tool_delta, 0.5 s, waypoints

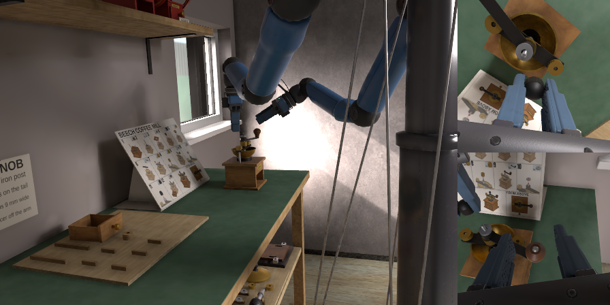R 115 169 1629, -86 51 10, 5 -11 99, 50. L 14 187 1527, -2 100 4, 10 5 -99, 23. Base. Camera 1219, -1 18 98, 100 6 0

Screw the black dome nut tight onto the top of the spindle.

R499500501501500509500 L520494497495501491477 B500500500
